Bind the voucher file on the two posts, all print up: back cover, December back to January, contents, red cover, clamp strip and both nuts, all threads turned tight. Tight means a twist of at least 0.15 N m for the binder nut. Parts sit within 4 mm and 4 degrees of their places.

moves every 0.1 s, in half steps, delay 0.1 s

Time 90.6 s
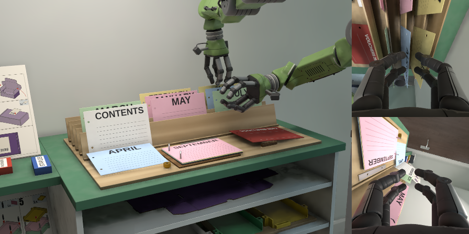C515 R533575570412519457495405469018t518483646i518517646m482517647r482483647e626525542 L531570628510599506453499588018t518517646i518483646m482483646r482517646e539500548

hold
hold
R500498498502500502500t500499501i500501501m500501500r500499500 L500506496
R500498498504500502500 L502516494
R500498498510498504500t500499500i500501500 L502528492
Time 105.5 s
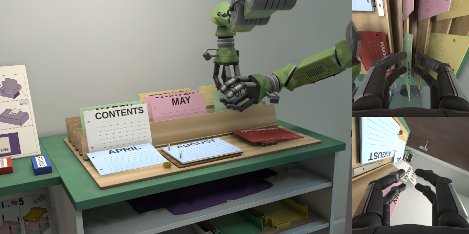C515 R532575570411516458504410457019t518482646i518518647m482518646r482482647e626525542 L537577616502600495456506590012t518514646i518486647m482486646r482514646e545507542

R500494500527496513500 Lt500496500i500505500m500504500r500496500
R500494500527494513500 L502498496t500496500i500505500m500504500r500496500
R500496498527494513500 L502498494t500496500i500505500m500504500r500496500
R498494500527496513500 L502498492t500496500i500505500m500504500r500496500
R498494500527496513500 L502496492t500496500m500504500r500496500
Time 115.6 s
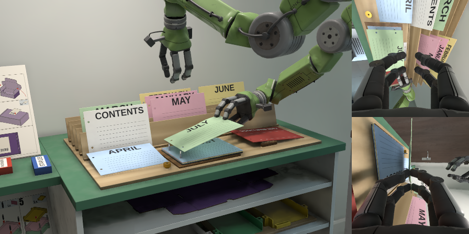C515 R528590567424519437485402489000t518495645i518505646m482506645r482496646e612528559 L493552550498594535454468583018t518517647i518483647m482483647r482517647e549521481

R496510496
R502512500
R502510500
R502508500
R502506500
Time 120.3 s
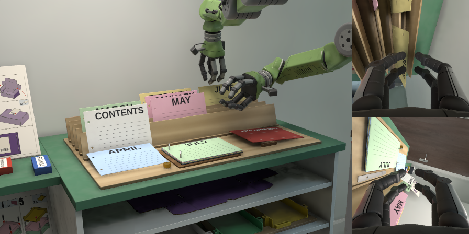C515 R533575570423523441497406467018t518483647i518517646m482517646r482483646e622530549 L526570639500597525452478585018t518517647i518483647m482483647r482517647e540502547

R500498496502500502500t500498500i500501500m500501500r500499500 L500508496
R500498496504500504500 L500516494
R500498498508500506500t500499500 L502528492
R500498498514500509500 L504532492t500497500i500503500m500503500r500497500
R500496498517498511500 L504530492t500495500i500505500m500505500r500494500
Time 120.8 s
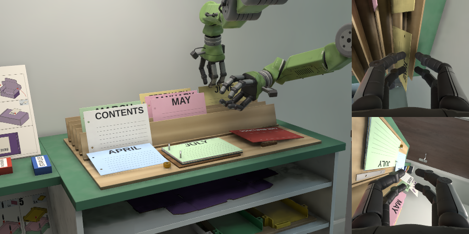C515 R532575570422523441500407464020t518482647i518518646m482518647r482482646e622530548 L526574638500597525452478585018t518517647i518483647m482483647r482517647e540503547

R500494496521498513500 L502520494t500495500
R502494498523498515500 L502510494t500495500i500505500m500505500r500494500
R502494496523498517500 L502502494t500495500i500505500m500505500r500494500
R500494498523498517500 L504498492t500495500i500505500m500505500r500494500
R500494498523498517500 L504498490t500495500i500505500m500505500r500494500
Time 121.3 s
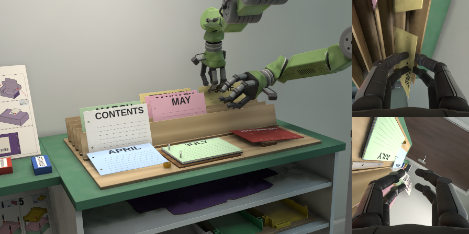C515 R532574570420524444513417446020t518482647i518518646m482518647r482482646e624532545 L527579637500597525452478585002t518509647i518490647m482490647r482509647e540505546

R500494498523498515500 L505500488t500498500i500501500m500503500r500498499
R502494498523498515500 L505496488t500488493i500518490m500518490r500481489
R500496498523498517500 L504488490t500476484i500535476m500534476r500465475
R502496498523498517500 L502470492t500469477i500544464m500543464r500456463
R500494496525498517500 L504444490t500471479i500542466m500541466r500458465
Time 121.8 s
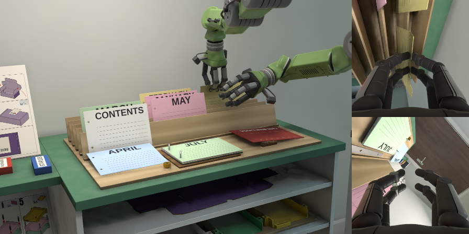C515 R532573570418523448524430432020t518482647i518518646m482518647r482482646e626533543 L528578635500597525452478585000t518504645i518493645m482494645r482505646e541507544

R500494496525498515500 L505422486m500541467
R500494496523498515500 L505406486
R502494496523498515500e502504498 L505396488e500462500
R502496498523498517500 L502388492
R500496498523498517500 L497390488
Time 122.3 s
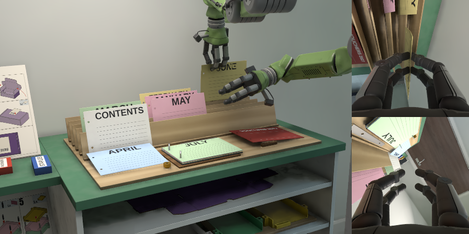C515 R532572570416522451535453419020t518482647i518518646m482518647r482482646e627534540 L529556633500597525452478585000t518504645i518494645m482495645r482505645e542505541

R500496498523498515500 L478410465
R500494498523498515500 L459434436500502498500
R500494496523498517500 L444466411500502496500
R500496496523498517500 L437486399500502496500
R500496496525498515500 L435498395500502496500
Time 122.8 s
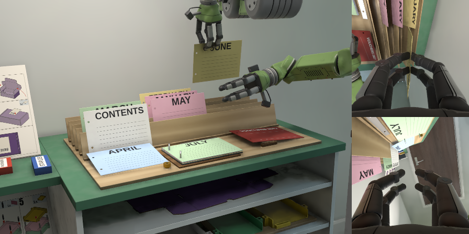C515 R532571570414519454542476412020t518482647i518518646m482518647r482482646e629535538 L520539620501596526452478585000t518504645i518494645m482495645r482505645e539501534

R500496498523498515500 L437500397500502496500
R502496498523498517500 L437502399500502496500
R502496498523498517500 L437502401500502496500
R502494498523498515500 L437500401500502496500
R502494498521498515500 L437500399500502496500
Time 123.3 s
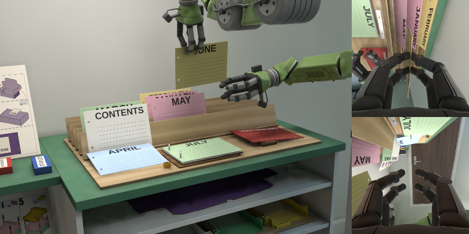C515 R532570570412516456545501411020t518482647i518518646m482518647r482482646e630536537 L505539594505596528453477585000t518504645i518494645m482495645r482505645e534508515

R502496498519498513500e500504500 L437500397500502496500e493496442
R500498498515498511500 L437502397500502496500e493500446
R500496498512500507500 L445512395500502496500e496510450
R500498498506500504500e498498502 L457526398500502496500e504522450
R502498500 L481548405500502496500e523528445
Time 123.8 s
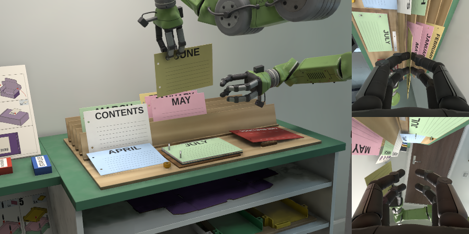C515 R532569570411514457545518413020t518482647i518518646m482518647r482482646e630538536 L490540569509595530454477586000t518504645i518494645m482495645r482505645e533510500

L504570414500502496500
L520580425500502496500
R500498498 L521570435
R492500494 L516552453500500498500
R481502489t500503500i500497500m500497500r500502500 L511534471
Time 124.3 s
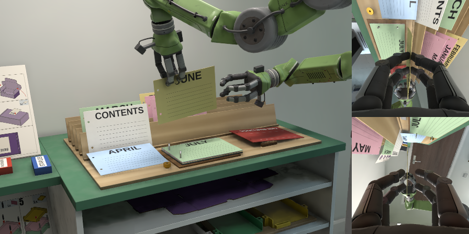C515 R532569570411514457545518413020t518482647i518518646m482518647r482482646e630537537 L491557549512594531454478586000t518504645i518494645m482495645r482505645e542518486

R463504480t500505500i500495500m500495500r500505500 L505516486
R451506476t500505500
R457506478t500505500i500495500m500495500r500505500 L500500498
R473504485t500505500i500495500m500495500r500505500
R488500491t500505500i500495500m500495500r500505500
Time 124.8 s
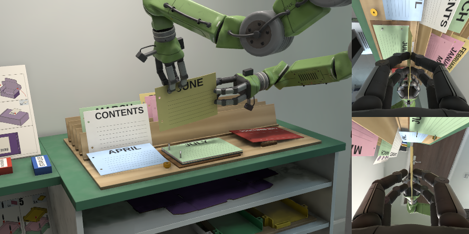C515 R522571565411514456546518413008t518489647i518512647m482512647r482487646e627537537 L492560547513594531454478586000t518504645i518494645m482495645r482505645e544520484

Rt500505500i500495500m500495500r500505500
Rt500505500i500495500m500495500r500505500 L504498498
R502498498i500495500m500496500r500505500
Rt500512494i500482491m500483491r500517491
Rt500523484i500466476m500467476r500533477
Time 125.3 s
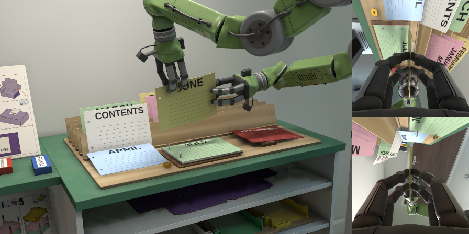C515 R521571564411514457545518413000t518494647i518508648m482507647r482493647e626537537 L492560547513594531454478586000t518504645i518494645m482494645r482505645e544520484

Rt500532476i500456463m500457463r500542464 Lt500485491i500525485m500524486r500476486
Ri500458464 Lt501500500i500501500m500501500r500499500
Rt500530478i500458465m500459465r500540466 Lt500501500i500499500m500499500r500501500
Rr500540467 Lt500501500i500499500m500499500r500501500
Lt500501499i500499499m500499499r500501499
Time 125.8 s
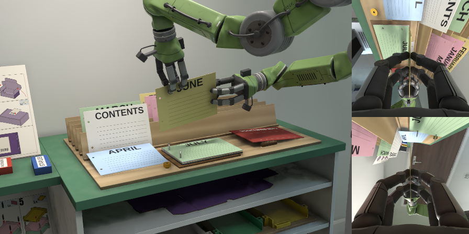C515 R521571564411514457545518413000t518496645i518506646m482505645r482495645e626537537 L492560547513594531454478586000t518506645i518491646m482492646r482507646e544520484

Lt500502499i500498499m500499499r500502499
Lt500506500i500494500m500494500r500507500
Lt500507501m500494501r500508501
Li500496501r500506501
Lt500503501
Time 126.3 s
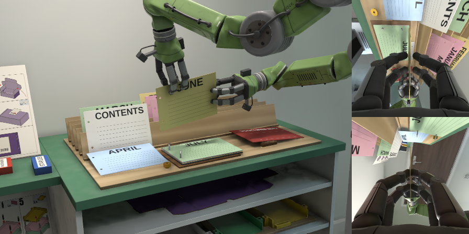C515 R521571564411514457545518413000t518496645i518506646m482505645r482495645e626537537 L492560547513594531454478586011t518513645i518486646m482487646r482513646e544520484

L500490496t500503501i500497501m500497501r500503501
L498476490t500503501
R502498500492502498500 L502466494502500506500m500498500
R502498500479504489500 L508462508505496516500
R502500498453508478500 L511468519507494522500
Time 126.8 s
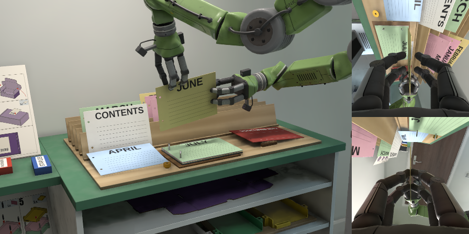C515 R521571565411514457545514412000t518496645i518506646m482505645r482495645e626537537 L491555546510594532454476586017t518517647i518483647m482484647r482517647e545519483

R502500498426512464500 L513480517505494520500
R502500498406514455500 L510490510503496512500
R502496500400514453500
R502498498404514453500
R500500498412514458500
